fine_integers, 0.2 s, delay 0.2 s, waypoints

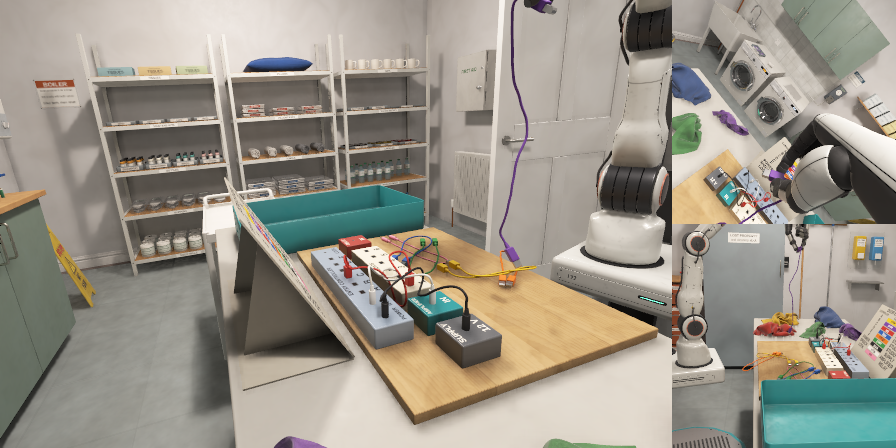R 572 9 532, 7 -18 -98, 100 -4 8, 0, tips 23 52 176, 23 81 178, 9 64 89, -14 61 80, -31 59 72. Base. Camera 1134 312 388, -53 -80 -29, -82 57 -6
57165,949,53151,21481,20395,-1093,0,2257,5202,17596,2342,8138,17756,918,6410,8863,-1411,6054,7964,-3104,5949,7207,0,0,0

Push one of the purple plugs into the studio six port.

54198,2310,46436,25190,20804,-2449,79,2494,7006,16991,2539,6597,17190,913,6408,8848,-1426,6011,8011,-3011,5891,7248,-23,-10,0
